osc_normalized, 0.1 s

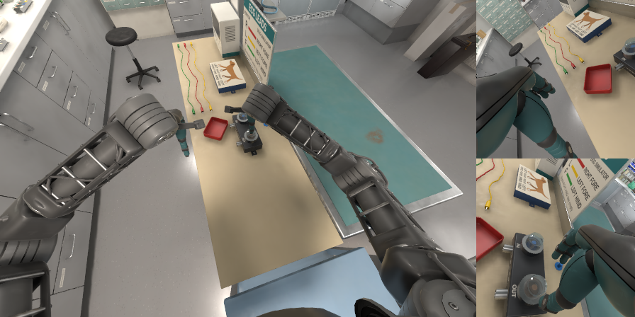R 593 -189 148, 0 0 -100, 89 -45 0, 64, tips 15 8 124, 23 86 125, 6 87 125, -10 40 66. L 548 62 213, 0 0 -100, -100 0 0, 96, tips 15 12 123, 21 -106 124, 4 -106 125, -13 -107 122. Camera 221 -18 625, 44 -13 -89, -29 -96 0

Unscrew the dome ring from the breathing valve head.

[0.001, -0.003, -0.038, 0.000, -0.002, -0.158, -0.37, 0.000, 0.000, 0.000, 0.000, 0.000, 0.000, 0.000, 0.000, 0.000, -0.006, 0.000, 0.004, 0.000, 0.000, 0.000, 0.000, 0.000, 0.000, -1.00, 0.000, 0.000, 0.000, 0.000, 0.000, 0.000, 0.000, 0.000, 0.000, 0.000, 0.000, 0.000]
